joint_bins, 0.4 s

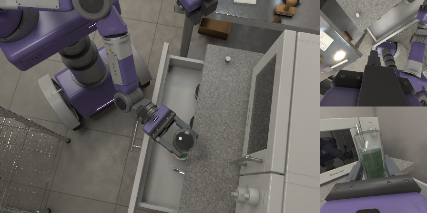R joints -61 108 -56 87 44 -64 -148, 626 106 235, 95 26 17, 27 -96 -3, 60. L joints 10 8 0 113 -23 59 3, 378 295 371, 0 0 -100, 0 -100 0, 0. Torso joints 279. Camera 675 -11 1040, -22 14 -97, 56 83 0

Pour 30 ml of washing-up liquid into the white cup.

134 125 132 128 126 125 143 136 128 128 128 128 128 128 128 0 128
